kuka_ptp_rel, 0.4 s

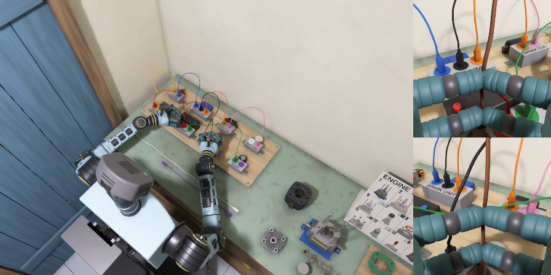R joints 21 2 -43 90 -14 -29 120, 593 91 115, 84 49 -21, 50 -86 0, 0, tips 19 -4 109, 19 7 109, -19 5 110, -19 -5 110. L joints 2 43 -5 98 96 -26 35, 595 282 113, 85 -49 -21, -50 -86 0, 0, tips 19 5 108, 19 -5 108, -19 -5 108, -19 5 108. Torso joints 697. Base. Camera -46 -428 1408, 40 34 -85, 61 -79 -3

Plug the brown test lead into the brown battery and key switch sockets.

R: PTP_REL {A1 -0.52, A2 0.10, A3 0.05, A4 0.49, A5 -0.20, A6 -0.03, A7 -0.07}
L: PTP_REL {A1 -0.51, A2 0.17, A3 0.60, A4 0.20, A5 0.47, A6 -0.27, A7 -0.35}
L: GRIP(0.5)
